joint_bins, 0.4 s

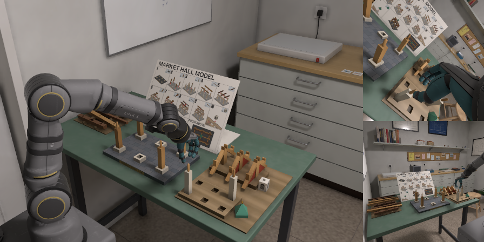R joints 27 2 2 117 31 30 -47, 466 -126 158, 0 0 -100, 100 -1 0, 27, tips 12 20 104, 18 59 106, 4 59 105. Torso joints 507. Base. Camera -295 -701 803, 69 54 -48, 62 -79 0

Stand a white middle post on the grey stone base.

128 128 128 128 129 128 127 83 128 128 128 128 128 128 128 128 128 128 128 128 128
